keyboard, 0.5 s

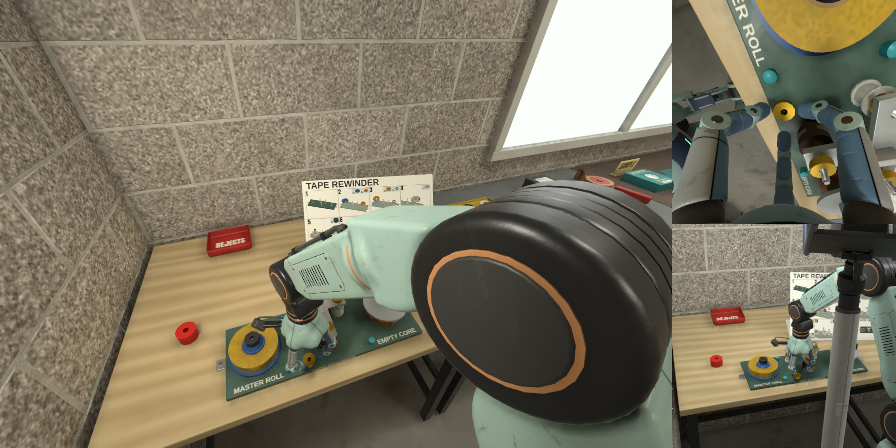R -63 580 310, 1 100 0, 46 0 89, 37, tips 0 -27 147, 23 14 147, -23 13 147. Base. Camera 619, 0 58 81, 100 0 0

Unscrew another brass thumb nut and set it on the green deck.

> d9 r74 w20 e15
